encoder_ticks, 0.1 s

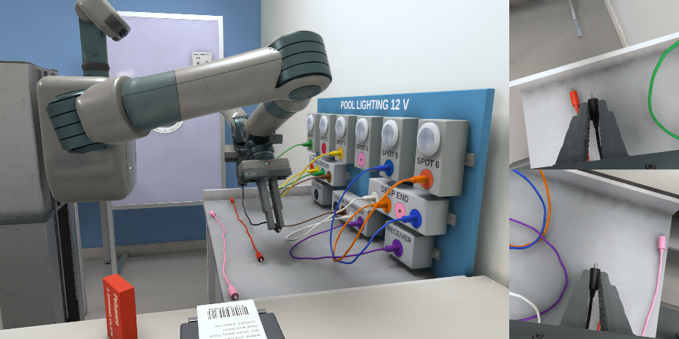R joints 106 22 -115 124 -88 96 -1, 482 -189 100, 8 -49 -87, -99 -15 -1, 13. L joints 106 43 -117 129 -99 100 -15, 491 325 96, 8 49 -87, 99 -17 0, 14. Torso joints 644. Base. Camera 259 -982 388, 21 96 -18, 98 -21 0
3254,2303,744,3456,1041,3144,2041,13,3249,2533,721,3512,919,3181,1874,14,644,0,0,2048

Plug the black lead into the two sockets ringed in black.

3295,2273,777,3466,1035,3144,1935,0,3297,2546,740,3538,905,3176,1732,0,644,0,0,2048
